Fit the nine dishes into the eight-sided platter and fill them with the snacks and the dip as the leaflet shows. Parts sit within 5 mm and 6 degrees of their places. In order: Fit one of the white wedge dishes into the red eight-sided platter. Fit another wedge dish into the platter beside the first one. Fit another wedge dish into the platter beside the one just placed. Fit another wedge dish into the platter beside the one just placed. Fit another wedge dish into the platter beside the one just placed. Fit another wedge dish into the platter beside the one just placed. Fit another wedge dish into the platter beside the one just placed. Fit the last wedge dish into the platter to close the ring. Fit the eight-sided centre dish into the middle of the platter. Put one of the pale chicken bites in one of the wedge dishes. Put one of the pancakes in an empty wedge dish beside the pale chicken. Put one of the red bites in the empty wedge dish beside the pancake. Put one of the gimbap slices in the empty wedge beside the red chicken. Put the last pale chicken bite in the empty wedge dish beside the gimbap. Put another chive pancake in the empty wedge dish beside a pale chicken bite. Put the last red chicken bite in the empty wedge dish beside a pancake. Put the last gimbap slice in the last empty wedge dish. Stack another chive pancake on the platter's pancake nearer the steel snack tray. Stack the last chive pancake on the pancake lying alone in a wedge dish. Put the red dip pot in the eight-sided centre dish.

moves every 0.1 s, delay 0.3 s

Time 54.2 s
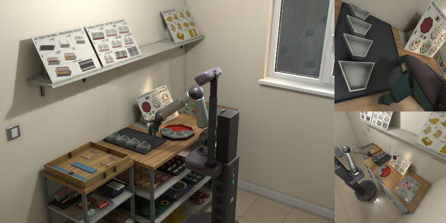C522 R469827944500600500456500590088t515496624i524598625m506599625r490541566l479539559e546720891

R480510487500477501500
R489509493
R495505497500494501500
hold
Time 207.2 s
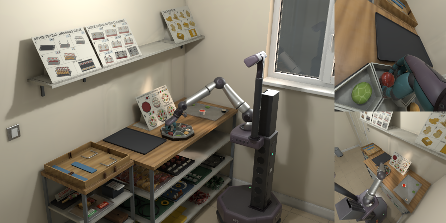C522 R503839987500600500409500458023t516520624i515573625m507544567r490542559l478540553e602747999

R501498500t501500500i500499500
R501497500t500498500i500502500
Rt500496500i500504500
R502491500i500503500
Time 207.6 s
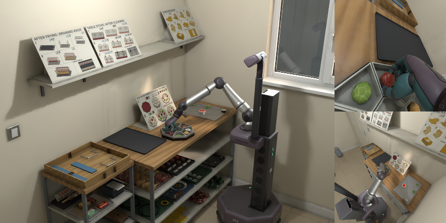C522 R504839987500600500409500458023t515520624i515573625m507544567r490542559l478540553e602747999

R502482500500501500500
R508474507500505500500
R519471519500509500500i500501500m500500502r500500501l500500501
R533476534500515500500t500499500m500500504r500499503l500500502
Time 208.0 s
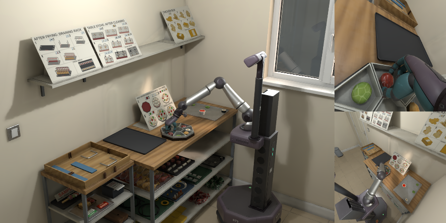C522 R504838987500600500409500458027t515518624i515576625m507544567r490542559l478540553e603747999

R545484548500521500500i500501500m500500505r500498503
R553492557500525500500i500501500m500500505r500498503
R558497561500528500500r500499503l500500502
R560499563500528500500m500500502
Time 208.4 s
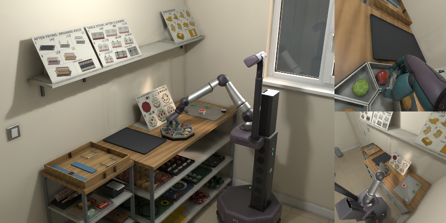C522 R508830992500600500406500465029t515516624i515577625m507543568r490541560l478540554e610740999

R560499563500529499500
R560499563500528499500m500500501r500501502l501499503
R559499563500528499500
R560499563500528500500
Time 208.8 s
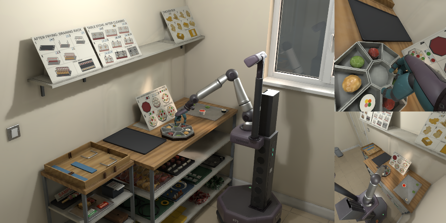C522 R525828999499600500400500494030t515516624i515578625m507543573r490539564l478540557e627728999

R560499563500529500500
R560499562500529500500
R560499562501529500500
R560498562501528499500
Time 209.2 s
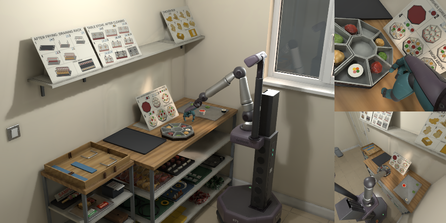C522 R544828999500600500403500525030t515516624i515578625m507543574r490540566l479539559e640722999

R560499563501528499500
R560499563500528499500
R560499563500528500500
R559499563500529500500
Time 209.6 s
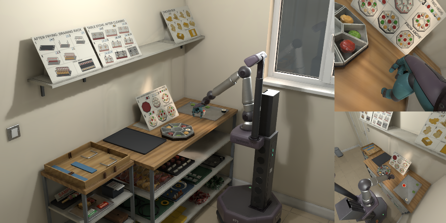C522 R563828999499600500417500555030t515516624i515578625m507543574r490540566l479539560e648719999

R560499563501529500500
R559499563501529499500
R560499563501528499500e495503514
R560499563500528499500
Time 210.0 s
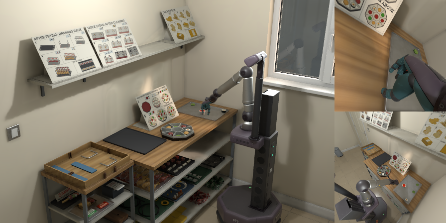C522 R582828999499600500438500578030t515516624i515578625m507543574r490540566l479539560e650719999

R560499563500528500500
R558499560500528500500
R553499556501526500500
R548501550501523499500
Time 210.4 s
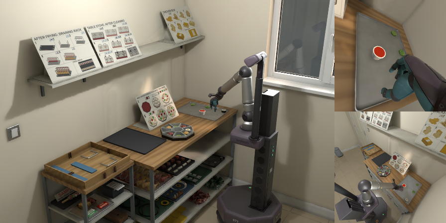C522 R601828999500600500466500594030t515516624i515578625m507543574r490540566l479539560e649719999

R541505543501519499500
R532510532501514499500
R521516521501510500500
R512515512501506500500
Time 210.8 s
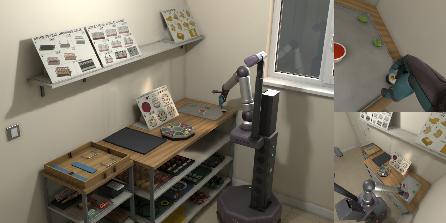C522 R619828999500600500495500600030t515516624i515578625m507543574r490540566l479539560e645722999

hold
R502504501
hold
R501500499
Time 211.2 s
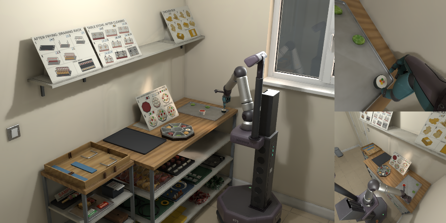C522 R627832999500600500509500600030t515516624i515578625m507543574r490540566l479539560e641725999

hold
R500501499t500497500i500503500
R499509498499500500500
R497518496
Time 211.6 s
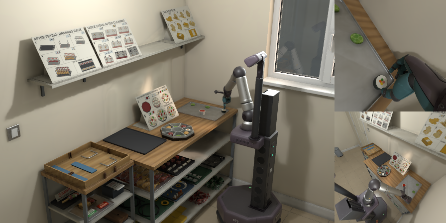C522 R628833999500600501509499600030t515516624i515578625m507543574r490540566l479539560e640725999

R497522496
R498521497
R500514498
R501507499
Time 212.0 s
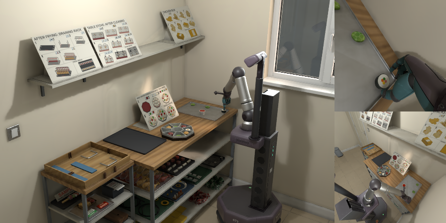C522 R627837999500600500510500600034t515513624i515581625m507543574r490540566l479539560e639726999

hold
hold
hold
hold
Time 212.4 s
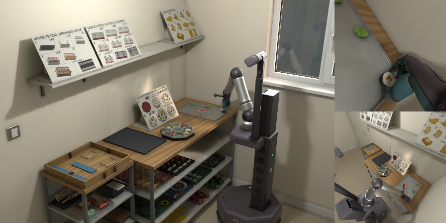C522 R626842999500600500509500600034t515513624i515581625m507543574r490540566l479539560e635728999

hold
R500500499
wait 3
Rt500506500i500495500
hold
Ri500495500
Rt500504500i500495500
Rt500503500i500495500
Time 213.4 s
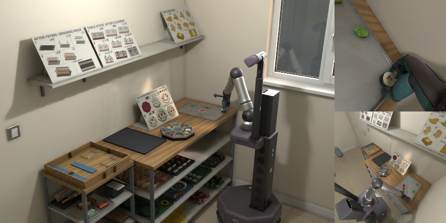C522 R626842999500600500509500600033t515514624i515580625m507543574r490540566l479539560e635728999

Rt500503500i500495500
Rt500501500i500498500
Rt500505499i500495499m500500498r500500498l500500498
Rm500500497r500500497
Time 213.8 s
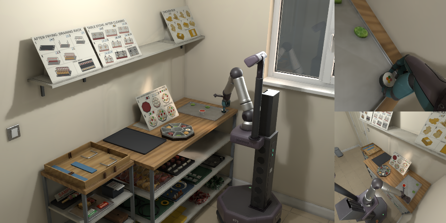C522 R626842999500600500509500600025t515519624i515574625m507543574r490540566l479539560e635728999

Rt500507499i501494499m500500497l500500497
R500497499m500500497r500500497
R501489499m500500497r499500497l501501498
R499478498500499500500m500500497l501501498
R495466494500495500500m500500497r500501498l500501498
R486460486500490500500
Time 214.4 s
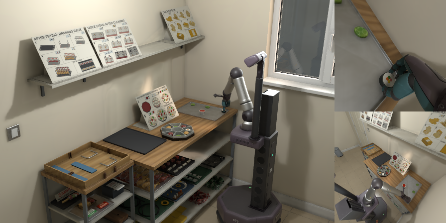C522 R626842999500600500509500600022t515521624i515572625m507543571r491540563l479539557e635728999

R470466472500483500500
R455478458500477500500r500501498l500500499
R444490449500472500500
R439496444500470500500
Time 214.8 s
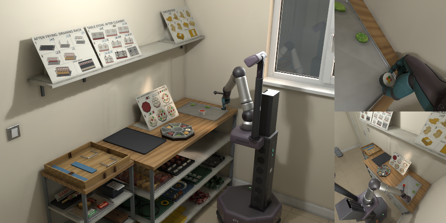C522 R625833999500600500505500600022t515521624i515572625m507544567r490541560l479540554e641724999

R438498443500470501500
R438499442499470501500
R438499442499470501500
R438499443499470500500
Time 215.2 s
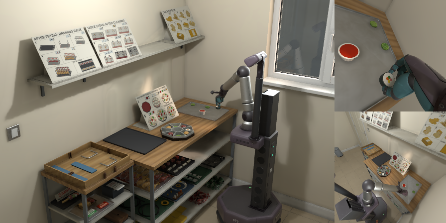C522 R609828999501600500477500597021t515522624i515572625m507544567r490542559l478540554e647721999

R438499443500470500500
R438500443500470501500
R437500442500470501500e497503513
R437499442499470501500e494504518
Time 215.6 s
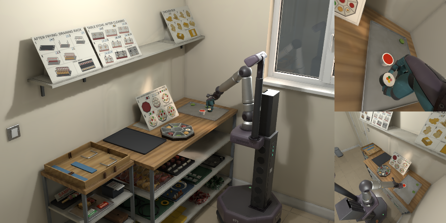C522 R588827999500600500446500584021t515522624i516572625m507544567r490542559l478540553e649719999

R437499443499470501500
R438499443499470501500
R438499443499470501500
R438499443500470501500
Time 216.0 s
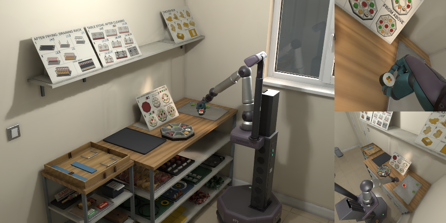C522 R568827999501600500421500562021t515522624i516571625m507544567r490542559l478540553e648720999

R438499443500470501500
R438499443500470501500t501505499i500495499m500501499
R438499443499470501500
R438499443499470501500
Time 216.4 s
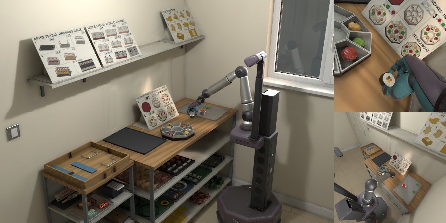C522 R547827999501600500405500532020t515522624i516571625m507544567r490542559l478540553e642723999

R439499443499470501500
R440499444500470501500
R443498447500472501500
R448499452500475501500
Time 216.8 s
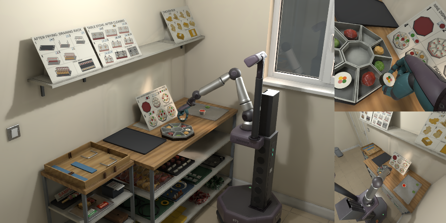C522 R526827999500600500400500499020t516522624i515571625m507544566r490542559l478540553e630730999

R455500458499479501500
R462502465499482501500
R472506474500487501500
R480509481500491501500
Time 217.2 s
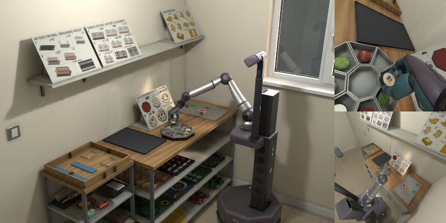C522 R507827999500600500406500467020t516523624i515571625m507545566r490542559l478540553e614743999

R490508489
R496504495
hold
R501499500
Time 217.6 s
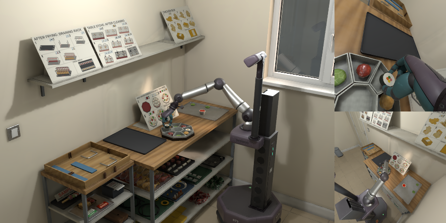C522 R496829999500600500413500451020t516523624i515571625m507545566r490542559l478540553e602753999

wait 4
R502499501
hold
hold
hold
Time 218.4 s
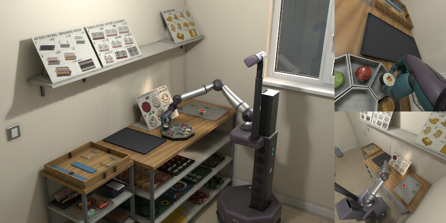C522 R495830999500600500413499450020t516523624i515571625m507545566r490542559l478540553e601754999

R504504500500499500500
R506511501500498500500
R506517501500497499500
R504520501500497499500
R502518500e494514507
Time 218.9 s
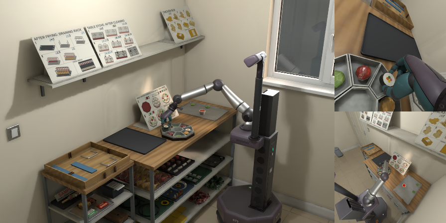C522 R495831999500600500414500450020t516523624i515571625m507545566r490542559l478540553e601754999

R501514499e496511505
R501508500
hold
hold
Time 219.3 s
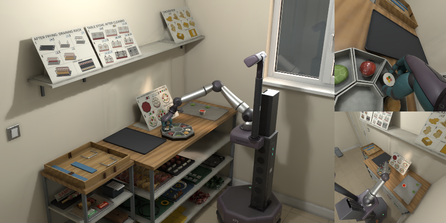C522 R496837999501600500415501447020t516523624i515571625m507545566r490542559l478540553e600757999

hold
Rt500503500
R502498500t500501500i500499500
R502497500t500499500i500501500
R502495500t500497500i500504500
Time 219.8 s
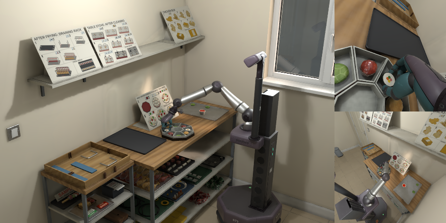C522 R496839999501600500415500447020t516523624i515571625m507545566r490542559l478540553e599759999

R501486500t500495500i500505500
R503477503500502501500
R511471516500506501500i500503500m500499503r500500502l500500502
R523472533500510500500t500498500i500502500m500499505r500500503
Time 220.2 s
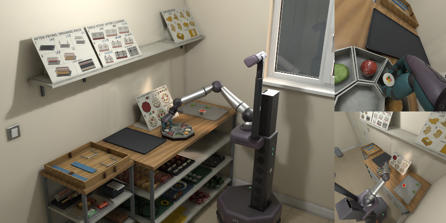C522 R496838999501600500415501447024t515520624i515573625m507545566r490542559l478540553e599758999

R535480551500516500500m500500506r500500504
R543489564500520500500m500500505r499500503l500500502
R547496570500522500500t500499500i500501500
R549498573500523500500r500500502l500500502
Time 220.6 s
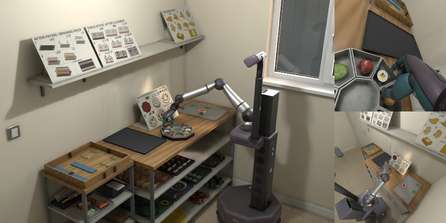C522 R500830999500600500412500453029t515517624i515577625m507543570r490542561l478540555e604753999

R550499574500523499500m500500501l500500502
R550499574500524499500
R550500573500524499500r500499501
R550500574500524500500l501499501
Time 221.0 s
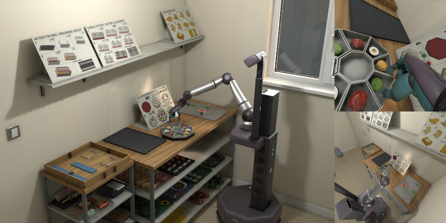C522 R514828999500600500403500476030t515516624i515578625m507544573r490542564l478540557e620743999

R550499573500523500500r500499501
R550499574500523500500r500499501
R549499573500523500500
R550500574500524499500e524495501
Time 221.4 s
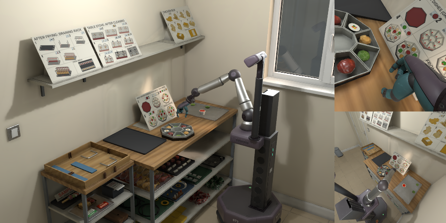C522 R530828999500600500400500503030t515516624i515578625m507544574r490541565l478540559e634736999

R550500573501524499500e520497502
R550499574501524500500e517498503
R549499573501523500500
R549499573500523500500
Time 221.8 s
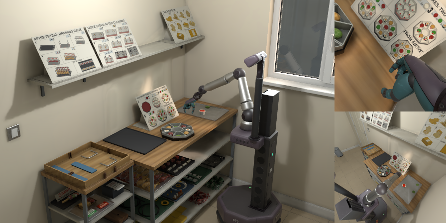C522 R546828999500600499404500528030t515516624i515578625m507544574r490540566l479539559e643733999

R550500573500524500500
R550499573500524500500
R550499573501524500500
R549499572501523499500
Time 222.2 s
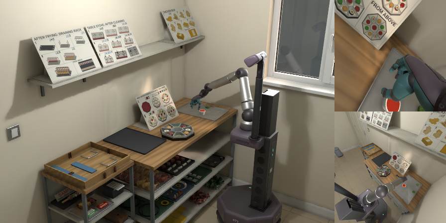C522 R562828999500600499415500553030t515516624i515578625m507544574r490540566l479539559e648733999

R546499569501522499500
R543500564500521499500
R537503555501518500500
R532507546501515500500
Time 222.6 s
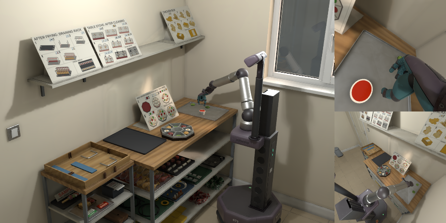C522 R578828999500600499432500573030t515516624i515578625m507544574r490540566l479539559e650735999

R523512532501510500500
R515515520501507500500
R507513509
hold
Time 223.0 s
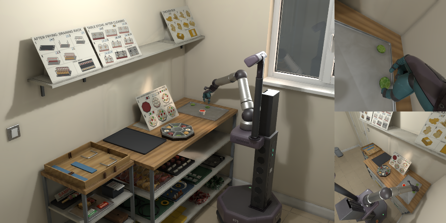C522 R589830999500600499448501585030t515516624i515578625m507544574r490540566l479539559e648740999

hold
R501500499
hold
hold
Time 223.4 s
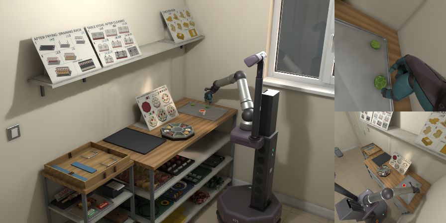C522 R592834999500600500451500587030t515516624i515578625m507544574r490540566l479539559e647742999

hold
R500499499
R499499498
hold
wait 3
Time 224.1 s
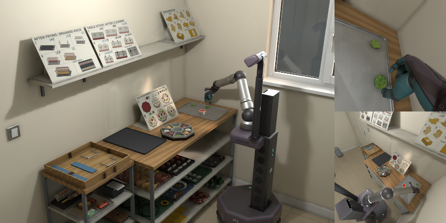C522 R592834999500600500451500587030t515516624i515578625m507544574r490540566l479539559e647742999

R501506498t500497500i500503500
R500513498
R500520497
R500522498
R501520498
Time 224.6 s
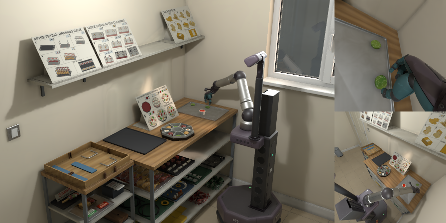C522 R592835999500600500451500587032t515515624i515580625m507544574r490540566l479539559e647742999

R501516499
R501510499
hold
hold
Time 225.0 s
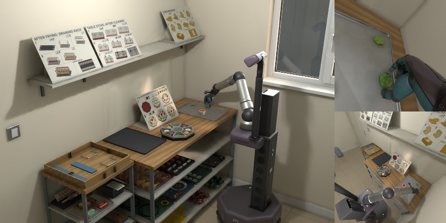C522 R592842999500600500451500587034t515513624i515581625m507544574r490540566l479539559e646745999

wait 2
R500499499t500506500i500495500
hold
Ri500495500
Rt500504500i500495500
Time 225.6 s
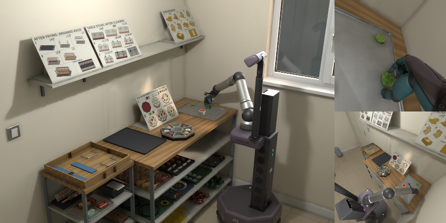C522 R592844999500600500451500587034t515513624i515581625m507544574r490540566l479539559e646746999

Rt500503500i500496500
Rt500503500i500496500
Rt500502500i501498500
Rt500504499i501495499m500500497r500500497l500500498
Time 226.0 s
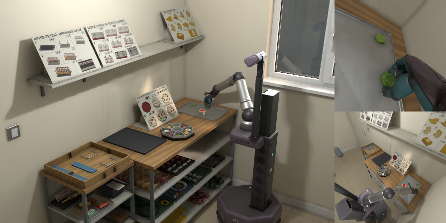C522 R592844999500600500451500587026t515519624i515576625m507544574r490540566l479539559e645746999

hold
Rt500506499i500494499m500500497r500500497l501500497
R501493499m500500497r500500497
R501483499i500496500m500500497l500501498
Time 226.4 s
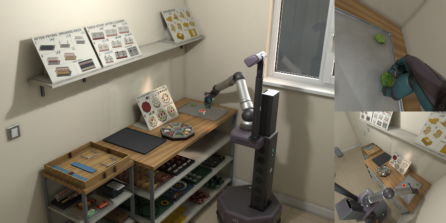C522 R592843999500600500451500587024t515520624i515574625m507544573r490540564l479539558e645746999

R497470494m500500497r500501498l500501498
R491460486i501495500m500500497r500501498e503482482
R481461470
R469472451
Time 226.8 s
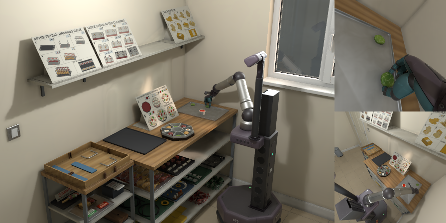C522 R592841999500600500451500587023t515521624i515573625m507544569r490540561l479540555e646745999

R460485436499500500500
R455494428
R454497426
R453498425
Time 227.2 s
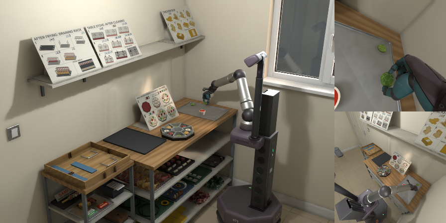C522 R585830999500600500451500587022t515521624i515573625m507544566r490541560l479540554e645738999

R453498425t500506500i500495499r499501499l500500499
R453499425500499500500
R454499425
R454499425
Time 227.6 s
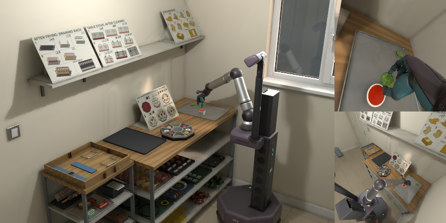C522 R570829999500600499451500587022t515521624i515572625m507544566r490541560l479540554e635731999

R453498425
R453498425e481500463
R453499425
R454499426
